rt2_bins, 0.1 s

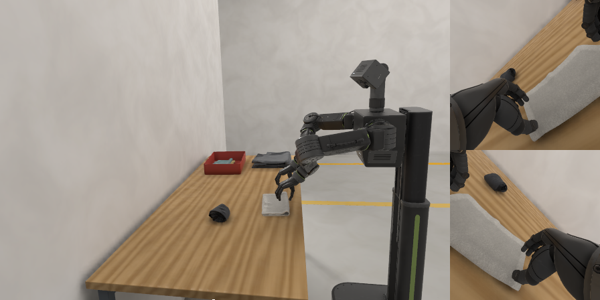R 480 -121 76, 11 1 -99, 99 7 11, 37, tips 12 15 104, 18 64 105, 3 64 105, -11 65 102, -24 66 92. L 466 67 76, 11 1 -99, -99 -8 -11, 37, tips 12 -15 104, 18 -64 105, 3 -65 105, -11 -64 102, -23 -67 92. Base. Camera 395 1598 676, 22 -95 -22, -98 -21 -6

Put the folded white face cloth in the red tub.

0 127 128 123 128 128 128 138 128 128 128 128 128 128 128 128 128 128 128 128 128 128 128 127 128 123 127 126 129 136 128 128 128 128 128 128 128 128 128 128 128 128 128 128 128 128 128 128
